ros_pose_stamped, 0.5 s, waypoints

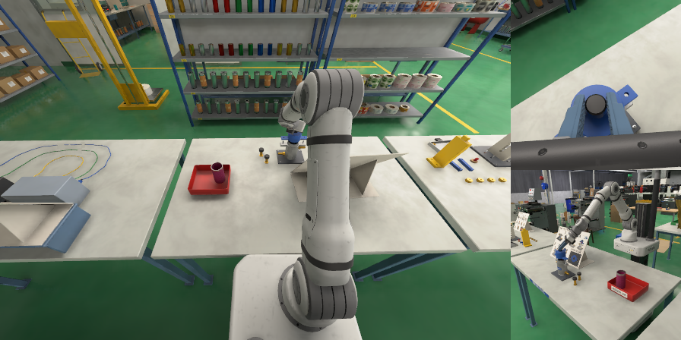R 762 -66 1073, 63 -37 -69, -51 -86 0, 25. Base. Head 0 49. Camera 2 150 1604, 66 0 -75, 0 -100 0
pose: {position: {x: 0.7624, y: -0.0664, z: 1.0733}, orientation: {x: 0.885, y: -0.245, z: 0.382, w: 0.104}}
gripper: {position: 0.0250}
base: {forward: 0.0000, left: 0.0000, turn_left: 0.000}
head: {pan: -0.002, tilt: 0.848}

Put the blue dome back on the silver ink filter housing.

pose: {position: {x: 0.7621, y: -0.0663, z: 1.0526}, orientation: {x: 0.885, y: -0.245, z: 0.383, w: 0.104}}
gripper: {position: 0.0010}
base: {forward: -0.0001, left: 0.0001, turn_left: -0.001}
